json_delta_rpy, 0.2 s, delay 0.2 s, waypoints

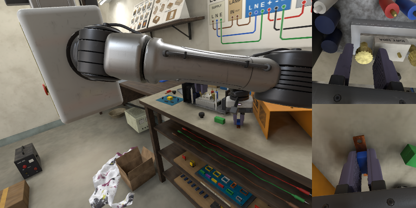R 517 -259 16, 0 0 -100, -55 84 0, 13. L 587 1 88, 0 0 -100, -7 -100 0, 32. Base. Camera -73 -613 395, 47 80 -37, 82 -55 -16

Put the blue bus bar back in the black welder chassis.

{"right": {"position": {"x": 2.3, "y": 2.2, "z": 34.4}, "grip": 0.00}, "left": {"position": {"x": 0.7, "y": 8.0, "z": 33.4}, "rotation": {"roll": 0.0, "pitch": 0.0, "yaw": 0.4}, "grip": 0.17}, "base": {"forward": 0.0, "left": 0.3, "turn_left": 0.0}}
